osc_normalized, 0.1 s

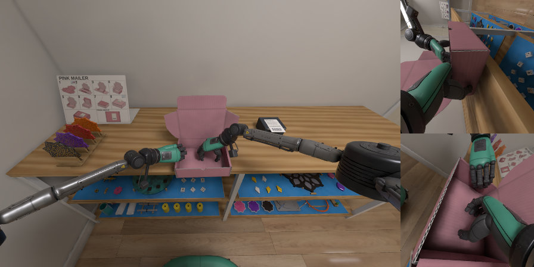R 525 -45 17, 3 0 -100, 17 99 1, 52, tips 15 14 124, 22 81 125, 4 81 125, -13 81 122, -27 83 109. L 541 114 30, 73 -7 -68, 2 100 -8, 6, tips 17 -44 123, 22 -65 125, 4 -65 124, -13 -66 121, -26 -67 109. Base. Head 0 37. Camera 120 0 547, 75 0 -67, 0 -100 0

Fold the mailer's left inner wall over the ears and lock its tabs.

[0.000, 0.000, 0.000, 0.000, 0.000, 0.000, 0.00, 0.000, 0.000, 0.000, 0.000, 0.000, 0.000, 0.000, 0.000, 0.000, 0.000, 0.000, 0.000, 0.000, 0.000, 0.000, 0.000, 0.002, -0.020, 0.000, 0.000, 0.000, 1.00, 0.000, 0.006, 0.000, 0.000, 0.000, 0.000, 0.000, 0.000, 0.000, 0.000, 0.000, 0.000, 0.000, 0.000, 0.000, 0.000, 0.000, 0.000, 0.000, 0.000]
